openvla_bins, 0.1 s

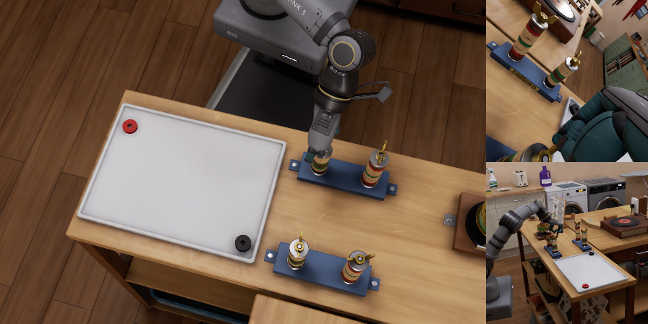R 141 -14 1069, 1 40 92, -47 81 -35, 0, tips 18 37 68, 15 38 104, 5 37 63. Base. Camera 1107, -2 -40 -92

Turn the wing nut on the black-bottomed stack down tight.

129 120 132 128 128 128 0 128 128 128 128 128 128 128 128 128 128 128 128
